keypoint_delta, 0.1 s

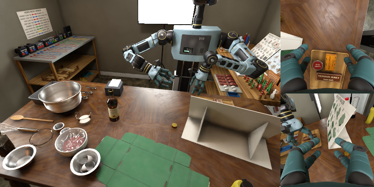R 168 444 770, 84 41 -36, -46 19 -86, 35, tips 19 -26 131, 19 26 131, -19 26 131, -19 -25 131. L 359 546 855, -21 98 4, 15 0 99, 90, tips 18 53 131, 19 -53 131, -19 -53 131, -19 53 131. Base. Camera 1581, -1 56 83, 100 1 0

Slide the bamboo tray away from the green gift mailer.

R510564451510462503519482516t500501500i500499500m500499500r500500500 L466555522536503501515504496t500500500i500499500m500499500r500500500 B500500500
